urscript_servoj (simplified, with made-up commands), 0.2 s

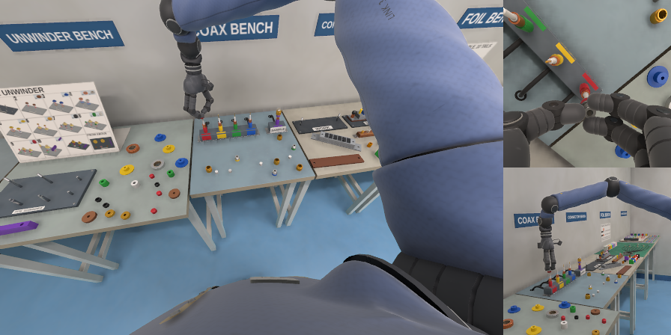R joints 115 7 -117 80 -68 34 27, 840 86 133, -7 7 -100, -71 69 10, 0, tips 0 -14 158, 15 9 160, -15 6 159. Torso joints 557. Base. Camera 133 -16 568, 63 -12 -77, -18 -98 0
servoj([2.0128, 0.1197, -2.0489, 1.3880, -1.1879, 0.5876, 0.4736])
rq_move(255)
set_thumb([0.000, -0.014, 0.158])
set_index([0.015, 0.009, 0.160])
set_middle([-0.015, 0.006, 0.159])
set_torso([0.557])
set_base([0.000, 0.000, 0.0000])

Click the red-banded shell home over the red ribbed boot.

servoj([1.9938, 0.1212, -2.0498, 1.3934, -1.1779, 0.5675, 0.4802])
set_thumb([0.000, -0.011, 0.157])
set_index([0.015, 0.006, 0.159])
set_middle([-0.015, 0.004, 0.159])
